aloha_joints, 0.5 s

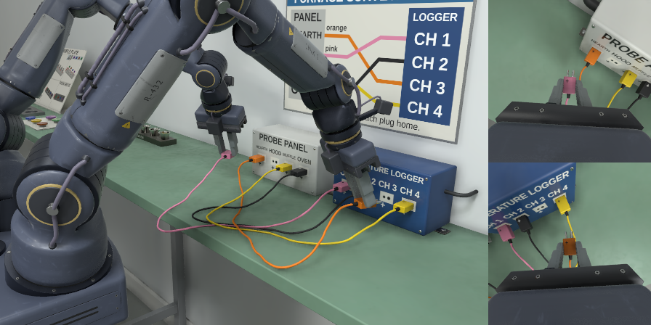R joints 32 26 26 97 -52 41 40, 542 -371 92, 38 -14 -91, -35 -94 0, 24. L joints -33 44 -6 88 -44 51 80, 555 46 92, 37 19 -91, 44 -90 0, 24. Torso joints 515. Base. Camera -158 -859 406, 62 73 -29, 76 -65 0
[-0.568, 0.765, -0.109, 1.535, -0.767, 0.893, 1.393, 0.21, 0.561, 0.446, 0.445, 1.688, -0.916, 0.723, 0.697, 0.22, 0.515, 0.000, 0.000, 0.000]

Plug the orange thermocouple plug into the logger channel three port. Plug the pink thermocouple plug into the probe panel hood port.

[-0.514, 0.862, 0.005, 1.416, -0.786, 0.819, 1.087, 0.00, 0.589, 0.616, 0.541, 1.520, -0.872, 0.729, 0.330, 0.00, 0.515, 0.000, 0.000, 0.000]
